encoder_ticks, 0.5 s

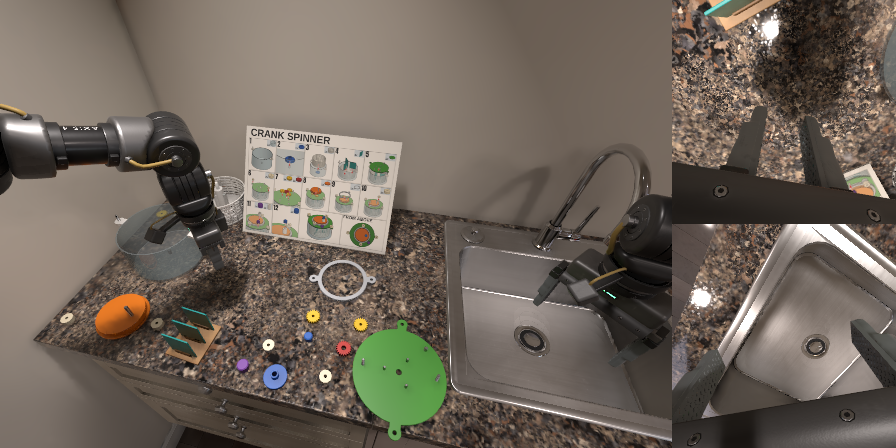R joints 121 47 -127 126 -67 9 -147, 430 -330 213, 0 0 -100, 76 65 0, 110. L joints 99 39 -116 91 -69 7 92, 553 336 129, 0 -1 -100, 75 66 -1, 30. Torso joints 883. Base. Camera 132 11 673, 72 9 -69, 13 -99 0
3420,2584,600,3480,1285,2147,380,110,3171,2491,729,3081,1259,2126,3100,30,883,0,0,2048

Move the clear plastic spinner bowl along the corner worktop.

3421,2585,600,3481,1285,2148,380,110,3188,2531,701,2834,1224,2210,2968,30,883,0,0,2048
